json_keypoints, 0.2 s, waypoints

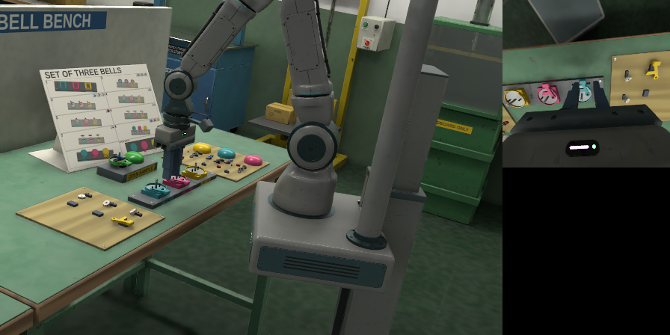R 385 -32 84, -1 0 -100, 42 91 0, 26. Base. Camera 225 1330 595, -2 -95 -32, -99 -3 15
{"arm": {"points": [385.8, -32.7, 203.7, 375.4, -53.1, 83.7, 394.8, -11.7, 83.6]}, "base": [0.0, 0.0, 0.000]}

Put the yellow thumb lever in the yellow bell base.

{"arm": {"points": [430.4, 109.4, 193.7, 421.2, 88.3, 73.7, 440.6, 129.7, 73.6]}}
